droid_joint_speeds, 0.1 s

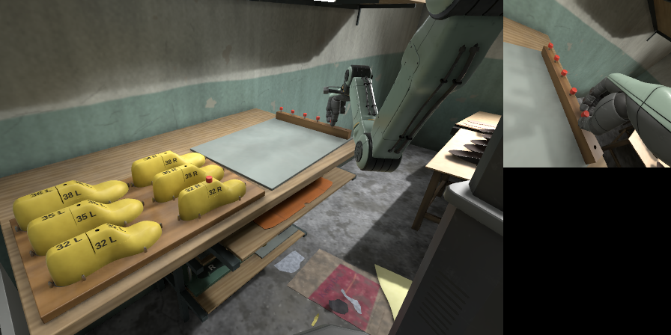R joints 23 21 99 1 -75 -2, 688 -229 71, 13 -5 -99, 93 -35 14, 13, tips 20 40 149, 31 72 150, 8 73 150, -13 49 80. Torso joints 662. Base. Camera -256 448 444, 83 -28 -48, -31 -95 2

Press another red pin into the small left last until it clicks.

[0.00, 0.00, 0.00, 0.00, 0.00, 0.00, 0.96, 0.000, 0.014, 0.000, 0.000, -0.028, 0.001, 0.000, -0.017, 0.000, 0.000, 0.000, 0.000, 0.000, 0.000, 0.000, 0.00]
